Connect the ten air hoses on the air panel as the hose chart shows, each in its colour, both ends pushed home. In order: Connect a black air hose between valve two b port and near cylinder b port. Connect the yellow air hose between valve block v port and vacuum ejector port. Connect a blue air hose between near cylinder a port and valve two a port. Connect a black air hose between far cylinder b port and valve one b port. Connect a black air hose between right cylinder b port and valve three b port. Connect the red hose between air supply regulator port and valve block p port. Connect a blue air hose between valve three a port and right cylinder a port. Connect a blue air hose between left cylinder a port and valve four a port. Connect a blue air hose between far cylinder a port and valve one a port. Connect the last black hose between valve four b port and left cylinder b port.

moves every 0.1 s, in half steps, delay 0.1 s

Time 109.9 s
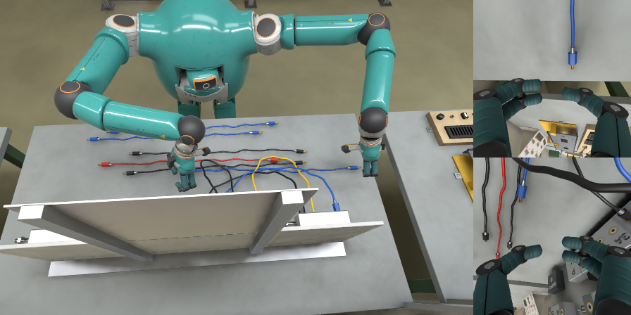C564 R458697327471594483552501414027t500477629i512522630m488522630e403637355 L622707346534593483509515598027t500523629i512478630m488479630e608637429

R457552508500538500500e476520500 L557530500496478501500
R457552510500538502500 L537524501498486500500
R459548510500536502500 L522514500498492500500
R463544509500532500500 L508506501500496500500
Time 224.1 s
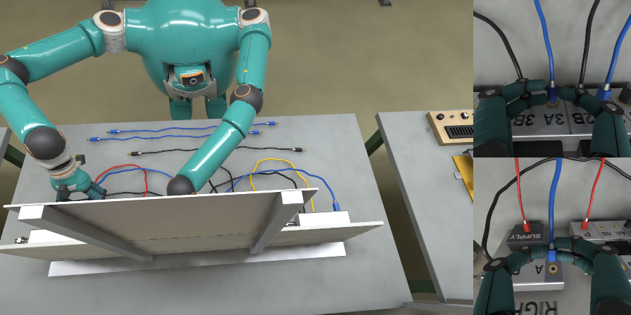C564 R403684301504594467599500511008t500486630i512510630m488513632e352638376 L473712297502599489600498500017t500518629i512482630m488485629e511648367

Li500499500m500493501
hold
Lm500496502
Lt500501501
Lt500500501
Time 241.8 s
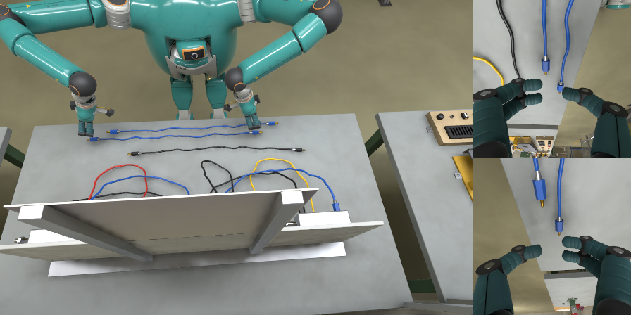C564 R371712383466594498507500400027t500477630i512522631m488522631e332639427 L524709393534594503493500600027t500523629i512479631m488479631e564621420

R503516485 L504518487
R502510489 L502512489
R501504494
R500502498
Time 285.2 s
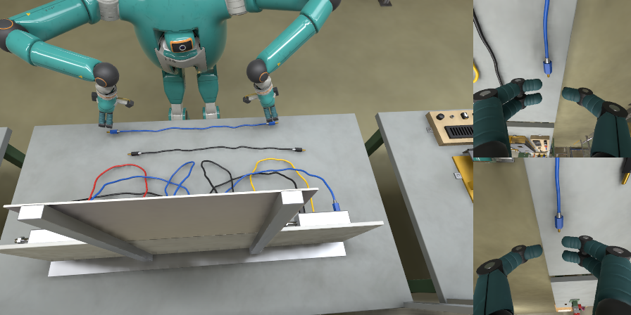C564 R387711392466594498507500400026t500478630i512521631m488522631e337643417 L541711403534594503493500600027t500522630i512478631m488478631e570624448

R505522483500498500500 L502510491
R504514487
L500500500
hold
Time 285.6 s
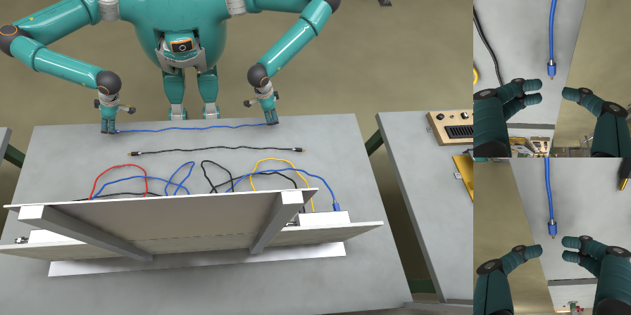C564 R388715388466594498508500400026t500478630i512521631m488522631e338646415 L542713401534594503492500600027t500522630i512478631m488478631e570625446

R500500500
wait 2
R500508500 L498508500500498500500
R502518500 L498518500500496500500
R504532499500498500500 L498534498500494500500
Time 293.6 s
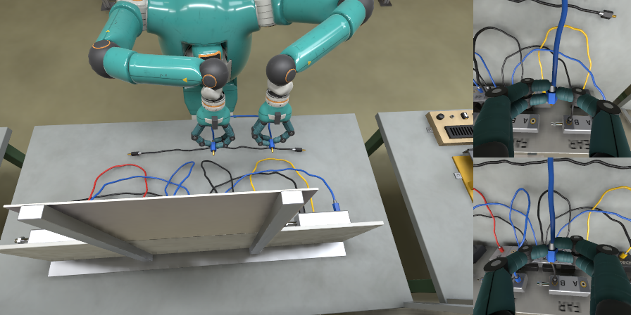C564 R489676345496595470599509513008t500486630i512510630m488512631e421631384 L534674348502594467600500506009t500514629i512490630m488486631e585614420

B522531500
B519528500
B516524500
B513519500
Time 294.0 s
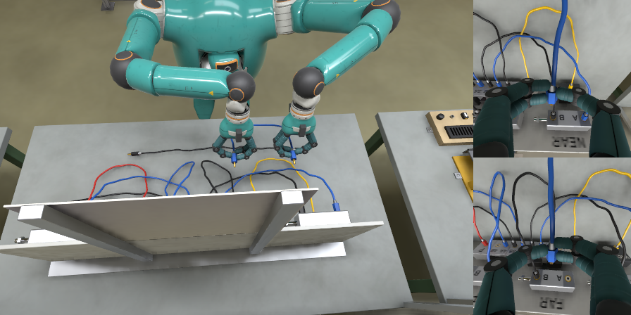C564 R504676336496595471599509513008t500486630i512510630m488512631e435631375 L549674339502594467600500506009t500514629i512490630m488486631e599614411

B510514500
B506508500
hold
hold
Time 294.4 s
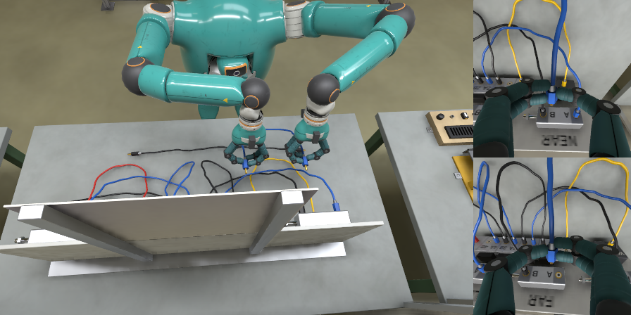C564 R511676332495595471599509513008t500486630i512510630m488512631e442631371 L555674335502594467600500506009t500514629i512490630m488486631e606614407

hold
hold
hold
hold
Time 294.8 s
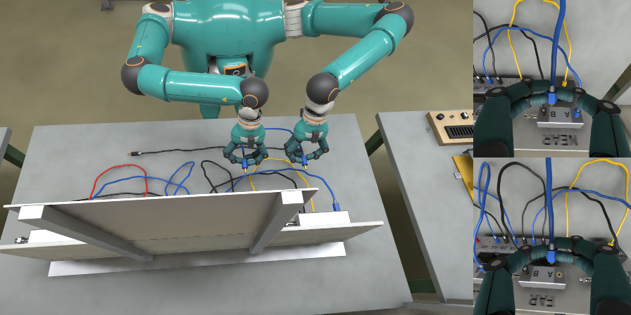C564 R510675333496595470599509513008t500486630i512510630m488512631e442631371 L555673335502594467600500506009t500514629i512490630m488486631e606614407

hold
hold
R502502491 L501496496
R505504481 L502494491
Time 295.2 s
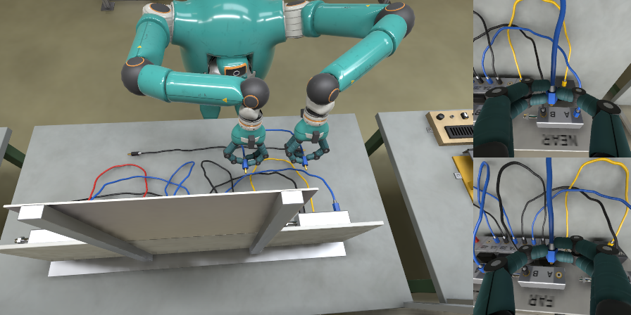C564 R511675333496595470599509513008t500486630i512510630m488512631e442631371 L555673335502594467600500506009t500514629i512490630m488486631e606614407

R506510466 L504490487
R507520452 L505488485
R507546450 L506488487
R502572455 L504492489
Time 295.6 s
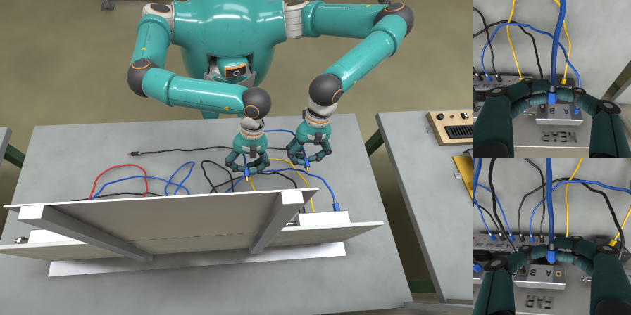C564 R512678326496596471599508513008t500486630i512510630m488512631e446633371 L556671333502594467600500506009t500514629i512490630m488486631e605614406

R499590462 L502494489
R498594468 L501496492
R496592470t500515490e507546495 L500500488
R496588470e513542495 L503504481
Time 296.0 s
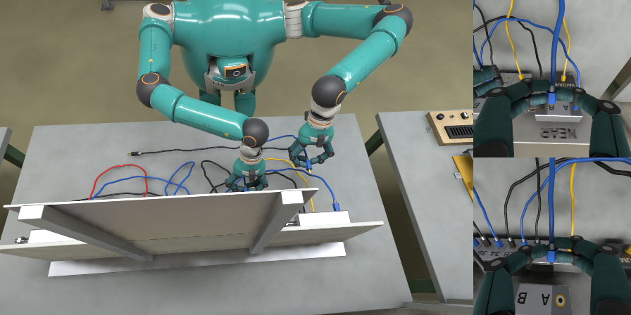C564 R512696317496596471599509513008t500486630i512510630m488512631e448644369 L556670330502594467600500506009t500514629i512490630m488486631e604614405

R498574470t500516490i500489494 L503506475
R497560472t500515490i500490494 L503508471
R498536480t500516490i500489494 L500506478
R498520490t500515490i500490494 L500504488
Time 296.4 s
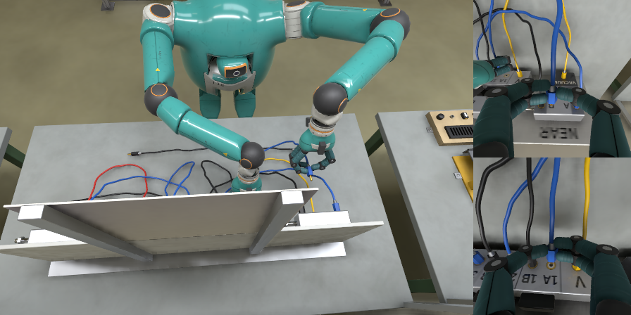C564 R511712311496596471599509513008t500486630i512510630m488512631e451652369 L557671325502595467600500506009t500514629i512490630m488486631e602615402

R499508496 L501500494
R500504498 L501500496
hold
hold
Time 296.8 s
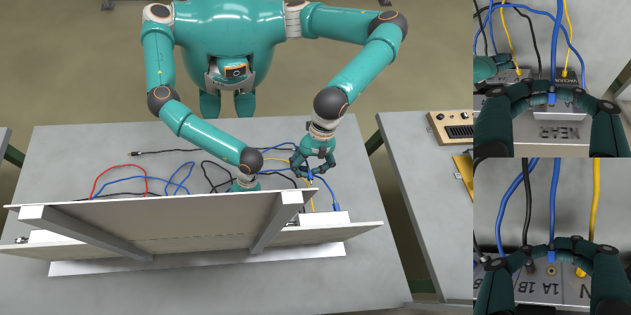C564 R511715309496595471599508514008t500486630i512510630m488512631e452654369 L557672323502594467600500506009t500514629i512490630m488486631e601616401

R500500500
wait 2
R500494490504500501500
R503488481506500501500
R503490481
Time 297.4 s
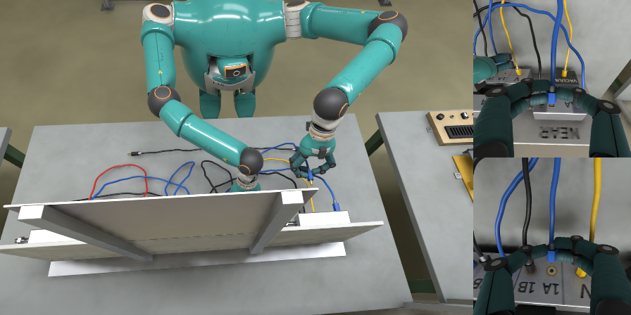C564 R511715308496596472599509514008t500486630i512510630m488512631e454654369 L557672323502594467600500506009t500514629i512490630m488486631e601616401

R501498482
R501504482
R501508482
R501506486
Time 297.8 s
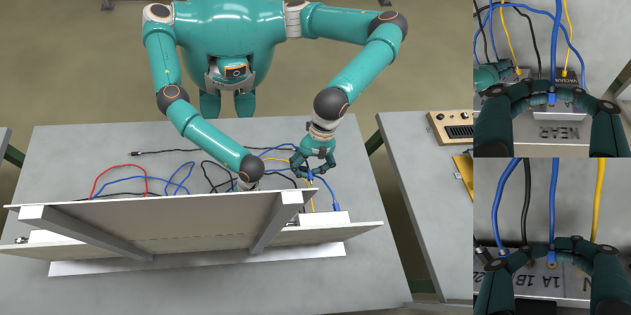C564 R512714304496596473599508514008t500486630i512510630m488512631e459654371 L557672323502594467600500506009t500514629i512490630m488486631e601616401

R502500487
R500498490
R501498492t500517489i500488493m500485492
R501500492t500518487i500487492m500483491
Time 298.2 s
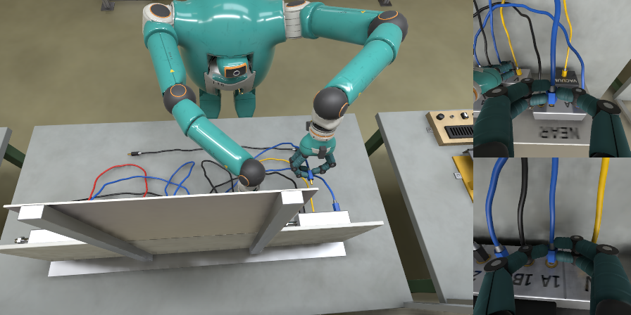C564 R512715302496596474599508514008t500486630i512510630m488512631e463655372 L557672323502594467600500506009t500514629i512490630m488486631e601616401

Rt500520485i500485491m500482489 L500502498
hold
hold
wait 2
Re505516503
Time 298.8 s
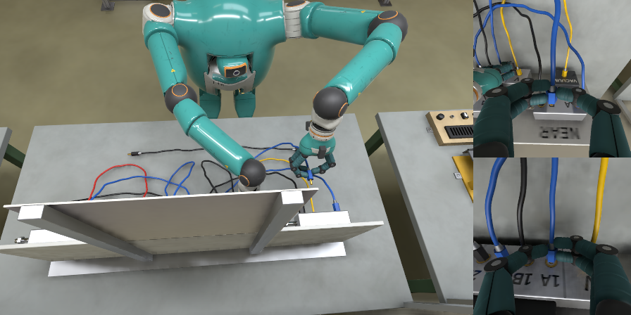C564 R512715302495596473599509513007t500486630i512510630m488512631e464655372 L557672323502594467600500506009t500514629i512490630m488486631e601616401

Re505526503
Re507526503
R497502492e507524503
Re507520503
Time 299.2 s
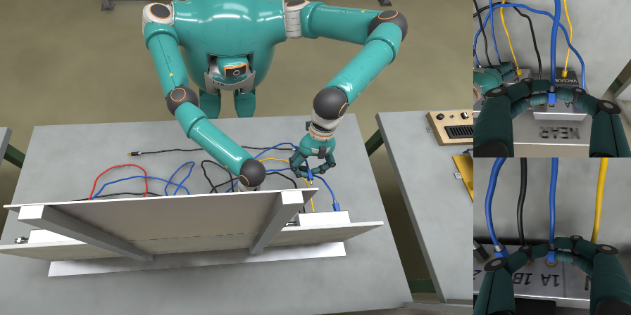C564 R512714302495596473599508513007t500486630i512510630m488512631e465659373 L557672323502594467600500506009t500514629i512490630m488486631e601616401

Re509520504
Re511520504
Re511520504
hold
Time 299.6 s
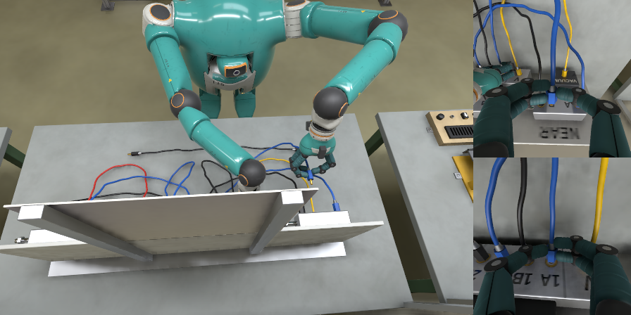C564 R512714302496596473599508513007t500486630i512510630m488512631e466664374 L557672324502594467600500506009t500514629i512490630m488486631e601616401

Re513514506
R497504494e518518507
Re516516507
Re516512507
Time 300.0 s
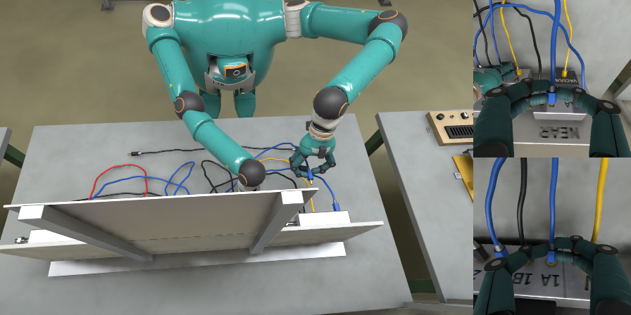C564 R512714302496596473599508513007t500486630i512510630m488512631e469668375 L557671324502594467600500506009t500514629i512490630m488486631e601616401

R497504494500500500500e518510509
Re518508509
R497504492
R498504488
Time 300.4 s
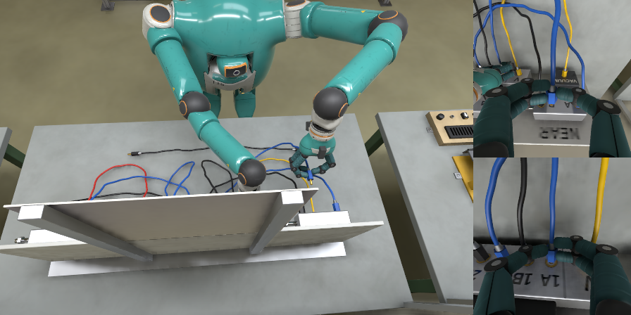C564 R512714302495596473599508513007t500486630i512510630m488512631e473670377 L557672323502594467600500506009t500514629i512490630m488486631e601616401

R501504482
R500502478
R500504476e518452501 L501502496502500502500
R498504476e516446501
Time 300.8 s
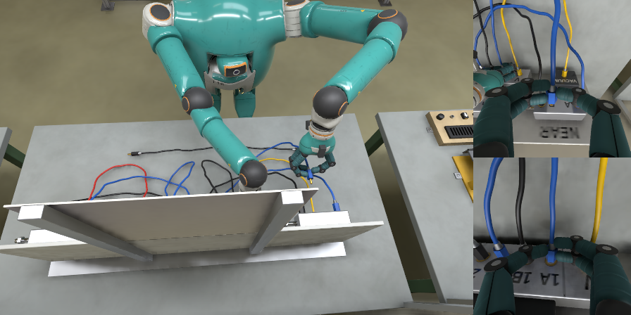C564 R513714301494596473599509512007t500486630i512510630m488512631e475665378 L557671324502594467600500506009t500514629i512490630m488486631e601616401

R496504478e512452498
hold
hold
hold
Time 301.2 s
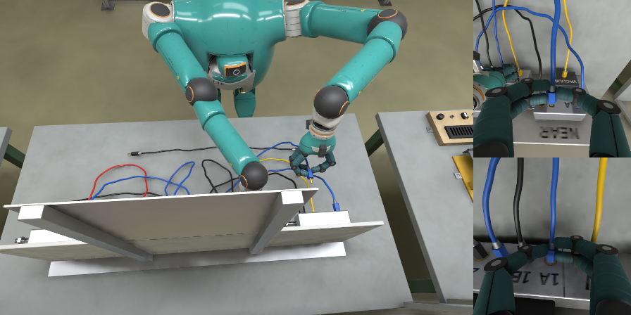C564 R513714300494596474599510512007t500486630i512510630m488512631e479657379 L557671324501595468600500506009t500514629i512490630m488486631e601616401

hold
hold
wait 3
R497502482e491516494
R499500486e484532493
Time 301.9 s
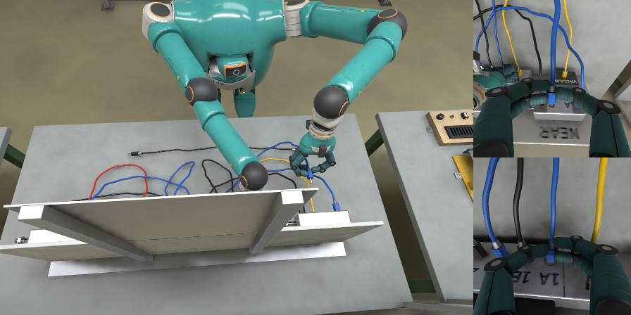C564 R513714300494596474599510513007t500486630i512510630m488512631e478657379 L557671324501595468600500506009t500514629i512490630m488486631e601616401

R497500486e486528492
R495500487e491512494
Re495502495
hold
